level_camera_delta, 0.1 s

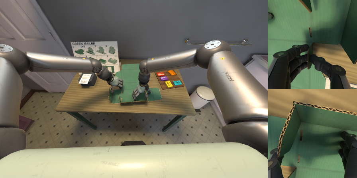R 67 641 410, 0 100 0, -95 0 -32, 126, tips 0 -73 145, 23 71 146, 0 71 146, -23 71 146. L -129 602 483, 26 91 31, -97 24 10, 0, tips 0 2 141, 23 -16 147, 0 -12 144, -23 -16 146. Base. Camera 1459, 0 80 60, 100 0 0

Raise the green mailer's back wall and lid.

R501515499499501500485t500510503i500496501m500497502r500497501 L502501484518503504500t500483489i500500500m500519491r500500500 B500500500
